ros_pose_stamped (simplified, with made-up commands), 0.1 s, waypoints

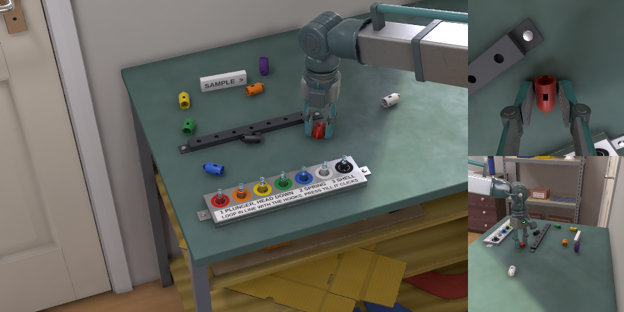R 479 -468 18, 0 -1 -100, -93 36 -1, 29. Base. Camera 742 738 1059, -5 -74 -67, -99 11 -5
pose: {position: {x: 0.4786, y: -0.4681, z: 0.0181}, orientation: {x: -0.568, y: 0.823, z: -0.004, w: 0.001}}
gripper: {position: 0.0289}
base: {forward: 0.0000, left: 0.0000, turn_left: 0.000}

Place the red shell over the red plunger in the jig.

pose: {position: {x: 0.4785, y: -0.4680, z: 0.0181}, orientation: {x: -0.563, y: 0.826, z: 0.001, w: 0.000}}
gripper: {position: 0.0000}
base: {forward: -0.0006, left: -0.0001, turn_left: 0.000}
